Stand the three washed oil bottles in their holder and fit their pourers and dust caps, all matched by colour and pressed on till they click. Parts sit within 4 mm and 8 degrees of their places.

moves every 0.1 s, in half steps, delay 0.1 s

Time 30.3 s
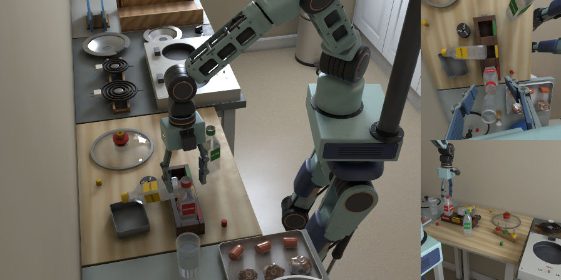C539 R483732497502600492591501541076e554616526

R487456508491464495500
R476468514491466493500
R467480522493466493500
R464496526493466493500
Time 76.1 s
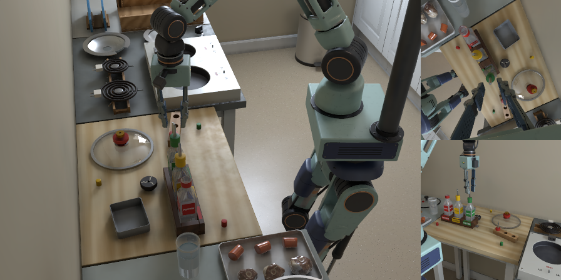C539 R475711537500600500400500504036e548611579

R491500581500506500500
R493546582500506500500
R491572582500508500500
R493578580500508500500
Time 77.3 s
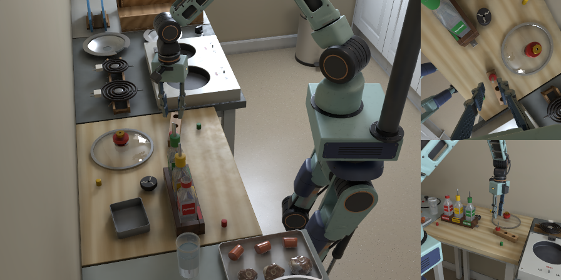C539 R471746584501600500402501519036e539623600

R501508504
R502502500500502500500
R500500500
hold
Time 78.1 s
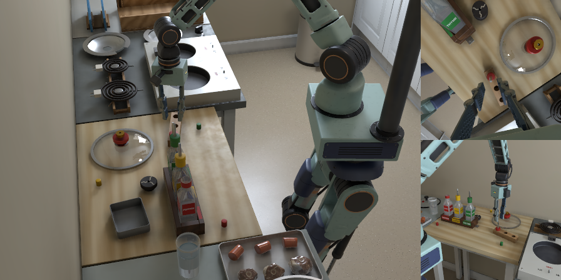C539 R471749585501600500402501520036e538625600

R500540500
R500542500500500500500
R500544500
R500534500
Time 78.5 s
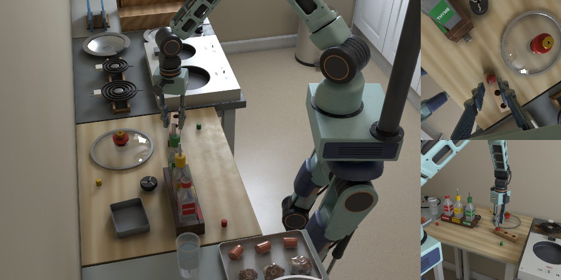C539 R471758585501600500402500519036e534629601

R500520500
hold
R500502500
hold
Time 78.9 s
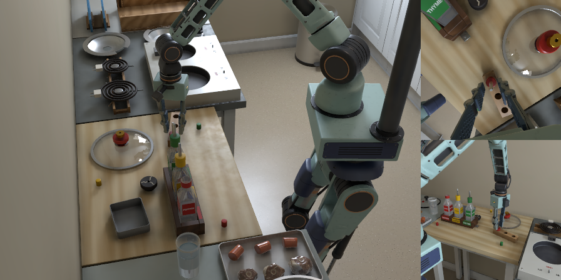C539 R471761585500600500402500519036e533630601

hold
R500500500500500500464
hold
hold
hold
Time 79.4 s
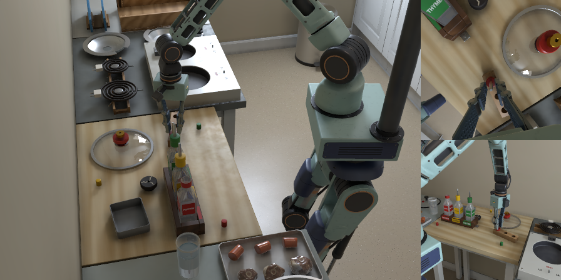C539 R471761585500600501402500519010e533630601

hold
hold
hold
R500482500
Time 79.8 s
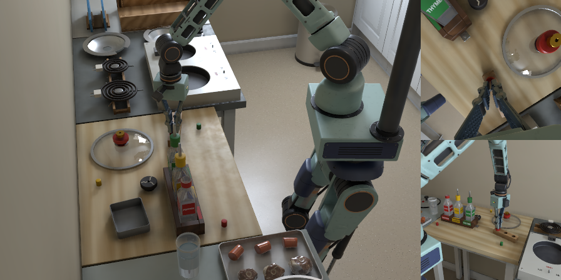C539 R471761585500600501402500519008e533630601

R500452500
R505424495
R510404488
R522400472
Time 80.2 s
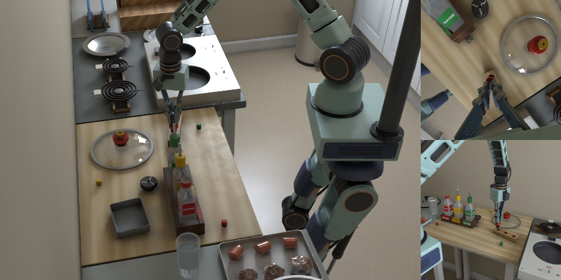C539 R472746584500600501402500519008e541622599

R535412454e554450473
R547430438
R557448426
R564464417
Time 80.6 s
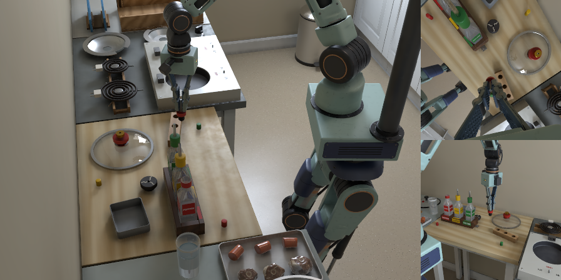C539 R482729571499600501402499519008e553611590

R565472413
R560474409
R554474406
R539474401
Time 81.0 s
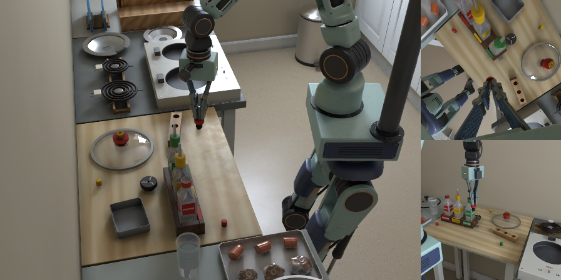C539 R495723551499600501402499519008e563604579

R520472398
R499472393
R483472395
R469474398
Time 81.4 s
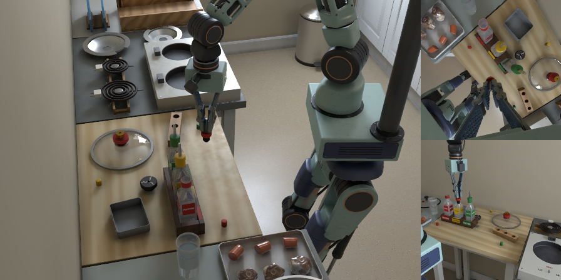C539 R496717529500600501402500519008e558605573

R463474397
R459478397e429536475
R462486401498500500500
R466502416
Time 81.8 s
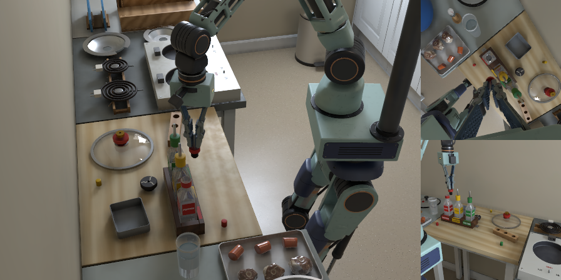C539 R487712506501600501402500520008e543612566

R473520435
R486524464
R496516486
R500508498
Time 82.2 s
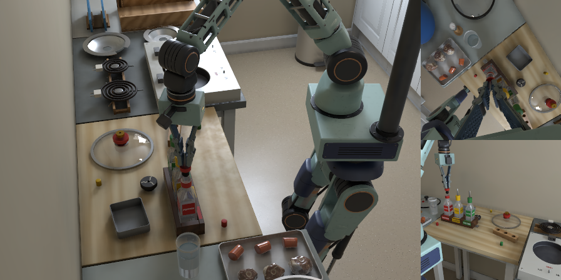C539 R483716497500600500402500520008e536617561

hold
hold
hold
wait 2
R500502498
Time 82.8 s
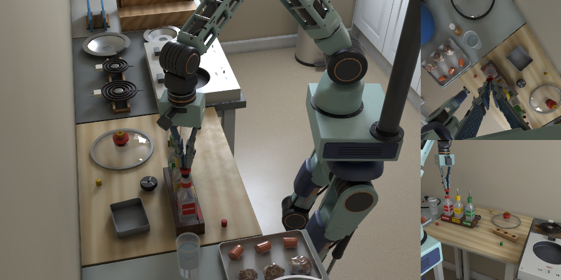C539 R483717497500600500402500520008e536617561

R500506498
R498510500
R500510500
R500510500
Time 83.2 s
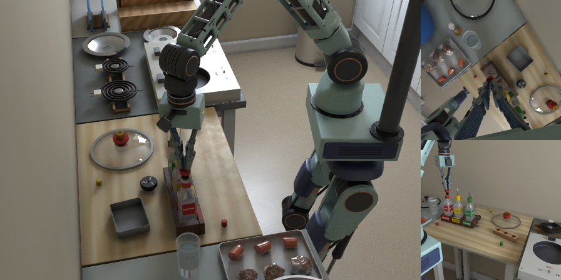C539 R483719497500600500402500520008e535618561

R500512500
R500512500
R500510500
R500510500
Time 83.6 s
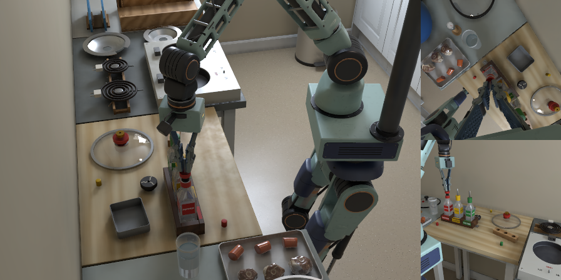C539 R483721497500600500402500519008e534619560

R500510500
R500510500
R500510500
R500510500
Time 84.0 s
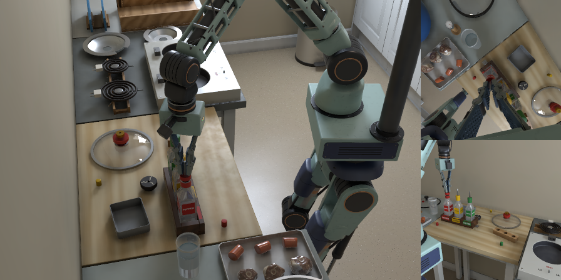C539 R483723496500600500402500519008e534619560

R500512502
R500512502
R498514502
R498520502
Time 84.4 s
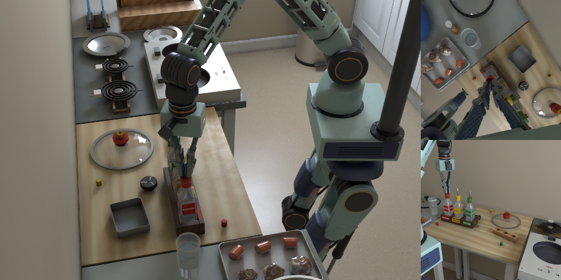C539 R483724496500600500402500519008e533619560

R498524502
R498528502
R498534502
R496536503
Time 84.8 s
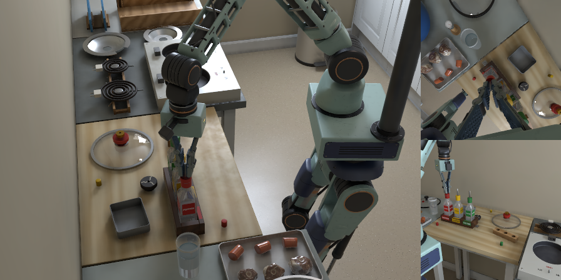C539 R484724496499600499402499519008e533619560

R496502501
hold
R500498498500500500500
hold
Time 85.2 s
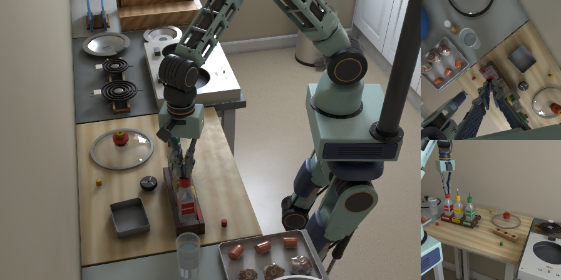C539 R483725496500600500402500519008e533620560

hold
hold
R500498502500500500534
hold
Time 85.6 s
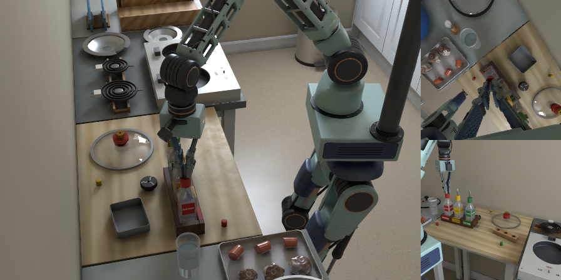C539 R483725496500600500402500519008e533619560

hold
hold
hold
hold
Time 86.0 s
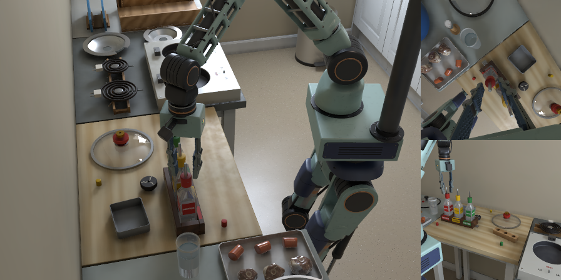C539 R483725497500600500402500519042e533619560

R500496500
R500484500
R500462500500502500500
R502432502500506500500
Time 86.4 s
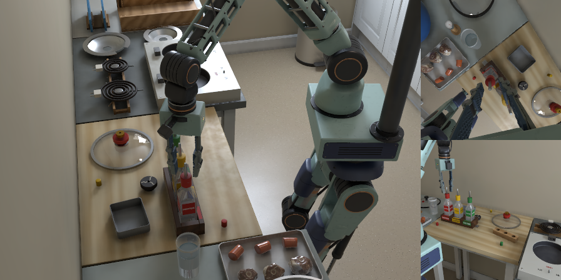C539 R483721496500600500402500520042e535618560

R516420501500510500500
R542436499502512500500
R561476500502512498500
R569526499500510498500
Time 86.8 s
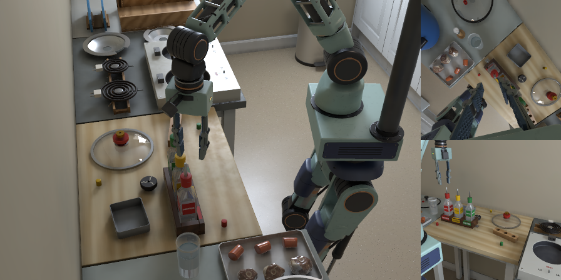C539 R491708497500600500404500528042e545611561

R567562501500510500500
R559578501500512500500
R549584500500512498500
R536588500500512498500e474514488
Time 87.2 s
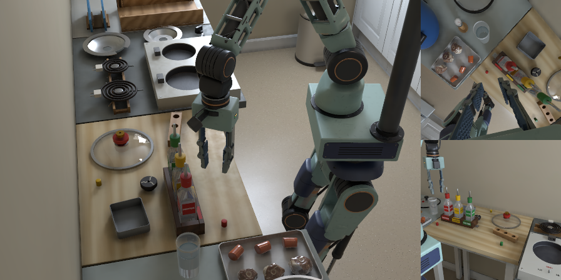C539 R504724497500600500407500536042e548610559

R526592500500512500500e465522483
R518596501500510500500
R512596500500510500500
R504598499500512500500
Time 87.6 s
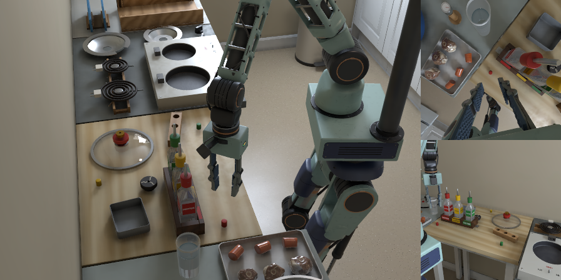C539 R509745497500600500410500544042e539616554

R500590500500512500500
R500574500500512500500
R500552500500508502500
R500530500500504502500
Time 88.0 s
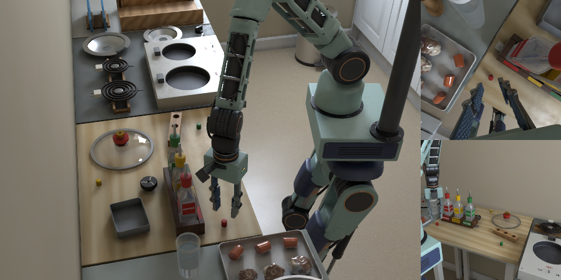C539 R509762497500600501414500551042e532623547

R500512502
R500502500498500500500
hold
hold
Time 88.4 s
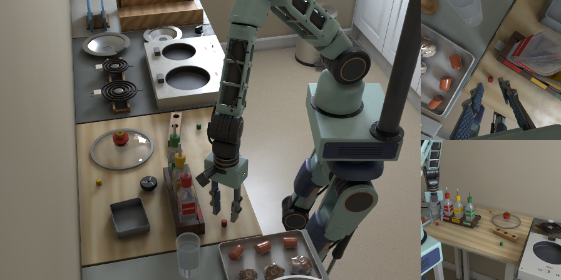C539 R509763497500600500414500552042e531624546

R496522499
R493542495
R495538495
R498516498
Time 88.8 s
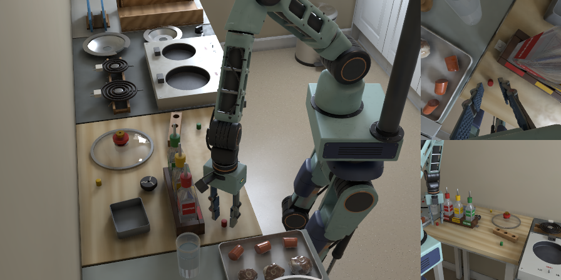C539 R508769496500600500414500551042e528628543

R500504500
R500502500
hold
hold
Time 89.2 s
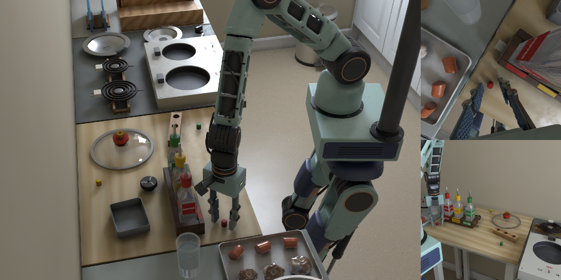C539 R508770496500600500414500551042e528628543

hold
R500500500500500500460
R500500500500500500460
R500500500500500500460
hold
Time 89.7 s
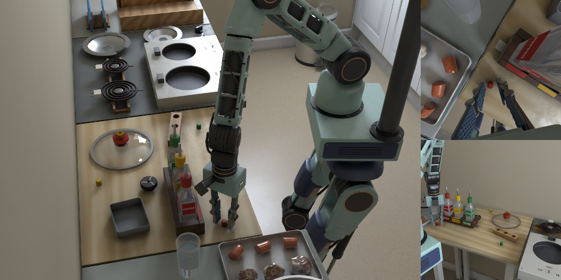C539 R508770496500600500414500551019e528628543

hold
hold
hold
hold
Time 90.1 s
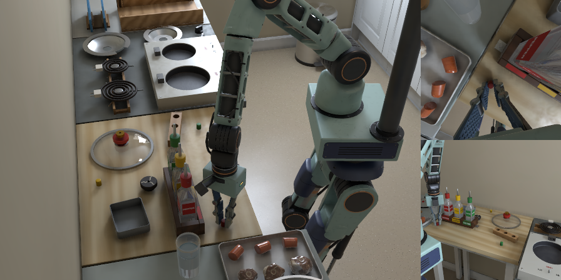C539 R508770496500600500414500551015e528628543

R500486500
R502464500
R502438500
R500420502e530462538
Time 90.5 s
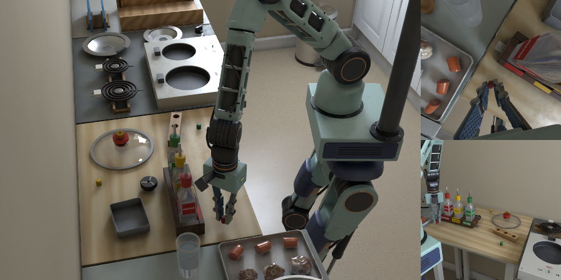C539 R508763496500600500414500552015e531624546

R498410500e535458541
R500406500e542460536
R502406500e546462531
R500406500
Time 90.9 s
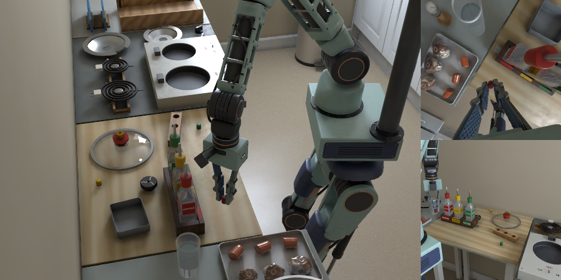C539 R508742496500600500414500552015e541614554

R496406501
R492408499
R478412500
R460418500
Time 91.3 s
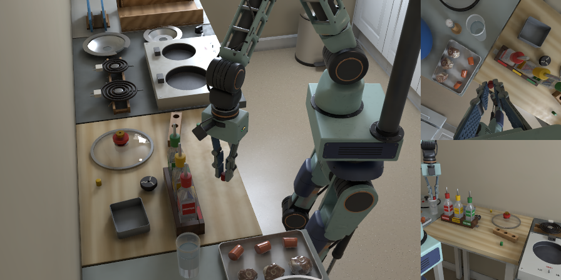C539 R506722496500600500415500552015e550608559

R441432501
R425450502
R419470503
R425488502
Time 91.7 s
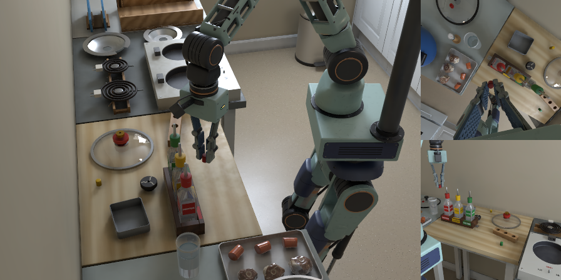C539 R491710497501600500414500552015e545611559

R445500501
R474506500
hold
R498502500
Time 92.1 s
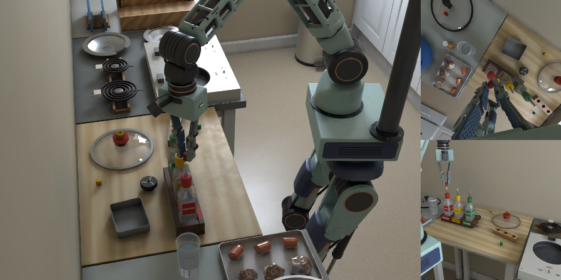C539 R484711497500600500415500552015e541614558

hold
hold
hold
hold
R500502500
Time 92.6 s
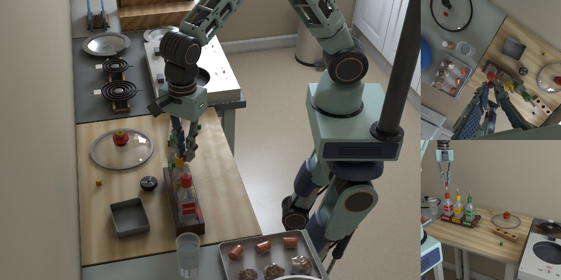C539 R484711497500600500415500552015e541614558

hold
R500504500
R498508498
R495510497
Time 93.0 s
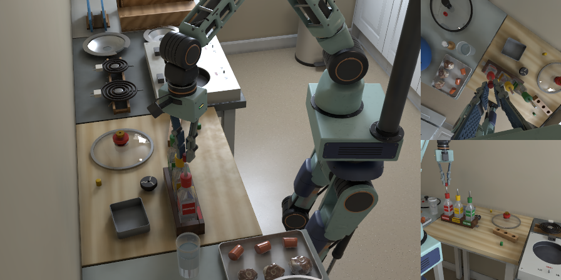C539 R484712497500600500415500552015e540614558

R495510497
R498510498
R500510500
R502510502
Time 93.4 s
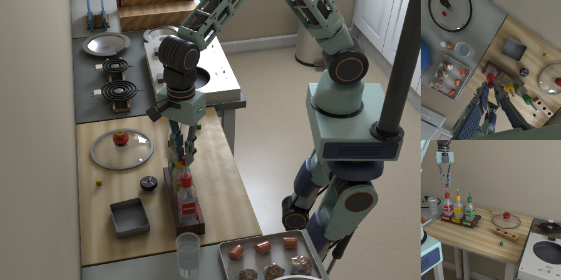C539 R483714496500600500415500552015e539615558

R502512502
R500512500
R500512500
R500510500
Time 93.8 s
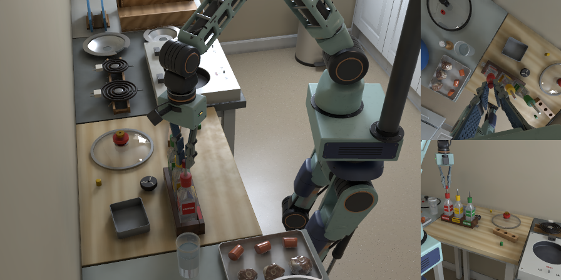C539 R483716496500600500414500552015e538616558

R500512500
R498516500
R498522500
R498526500
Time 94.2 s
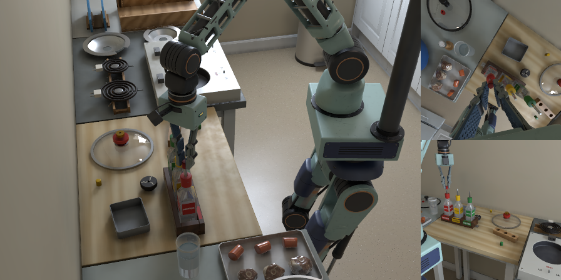C539 R483716496499600500414500552015e538616557

R500530502
R498502498500500500500
hold
R498500500
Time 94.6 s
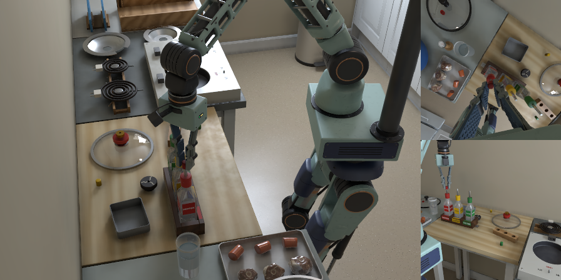C539 R483717496500600500415500552015e538616557

hold
hold
hold
R500500500502500498527
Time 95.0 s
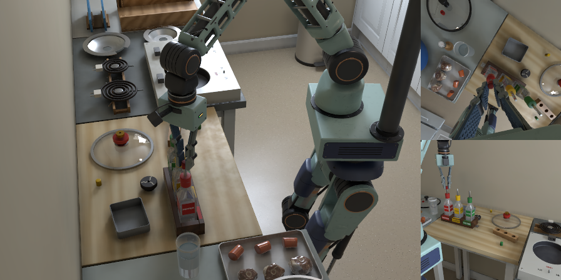C539 R483717496499600500415500552014e539615558

hold
R500500500500500500500
hold
hold
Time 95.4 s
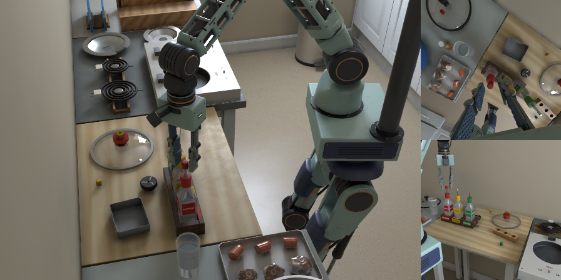C539 R483717496500600500415500552042e538616558

hold
R500498500
R500490502
R501478504
R505456519500502500500
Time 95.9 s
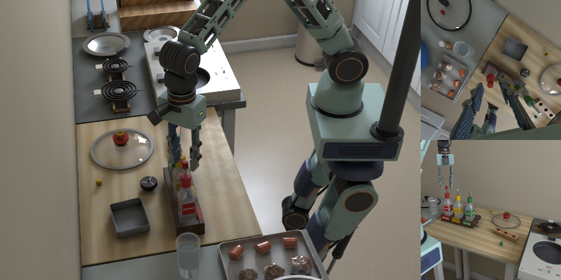C539 R483715497500600500415500552042e539615558

R513438541500504500500
R521458566500506500500
R526496585500508500500
R527526593502508498500
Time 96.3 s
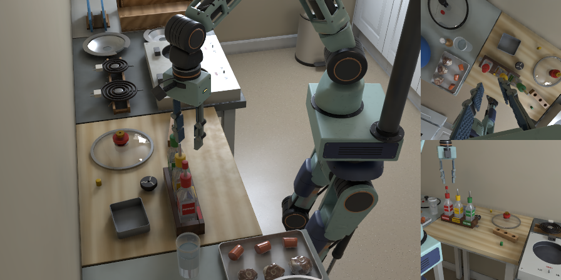C539 R487707510499600500417500556042e551608564

R527538593502508498500
R525542589500508500500
R525542591500508500500
R523542594502508500500
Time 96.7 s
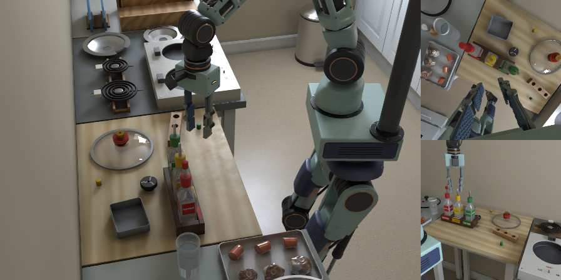C539 R493716530500600499421500561042e561604569

R521544592502508500500
R515544591502506500500
R509544594502506500500
R501544595502508500500
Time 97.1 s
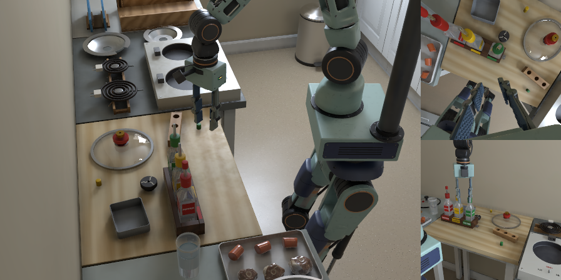C539 R497725551500600500424500565042e564603573

R497544594500508500500e482510537
R491542593500508500500
R487542593502508500500
R483542594502508500500
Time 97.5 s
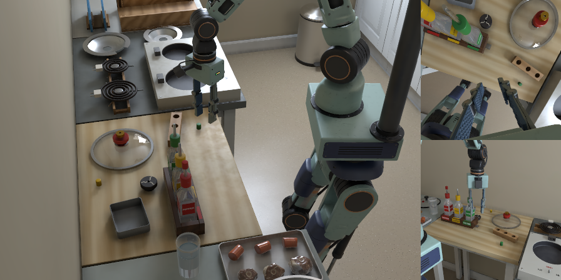C539 R496735571501600500428501569042e559605581

R482542592502508500500
R484546592502508502500
R484550590502508502500
R485558581500508500500
